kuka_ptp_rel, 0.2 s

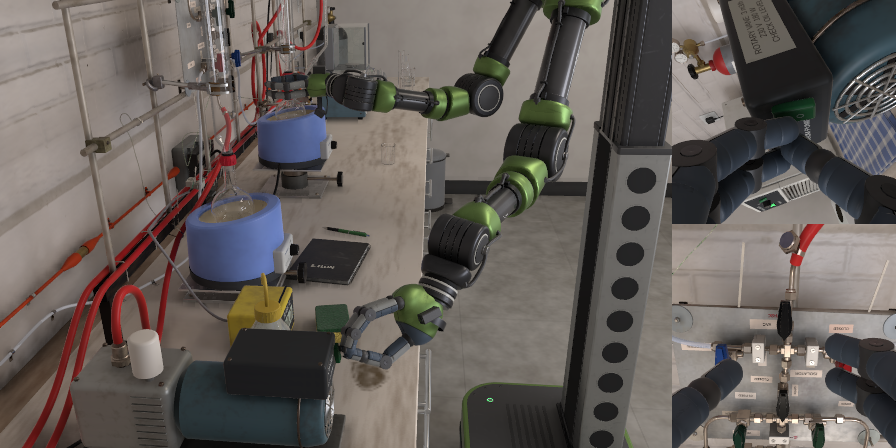R joints -33 24 79 -91 -72 -18, 749 -1 385, 100 0 0, 0 99 -12, 50, tips 0 -34 145, 12 33 146, -12 33 147. L joints 63 23 65 6 -43 -41, 464 835 172, 79 59 -16, -35 21 -91, 0, tips 0 7 144, 12 0 143, -12 -2 146. Torso joints 816. Camera 360 1616 690, 14 -91 -38, -99 -14 -3

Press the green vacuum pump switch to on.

R: PTP_REL {A1 0.00, A2 0.08, A3 -0.22, A4 -0.05, A5 0.00, A6 0.16}
R: GRIP(50.4)
L: PTP_REL {A1 0.02, A2 -0.03, A3 0.05, A4 0.01, A5 -0.02, A6 -0.01}
L: GRIP(0.2)
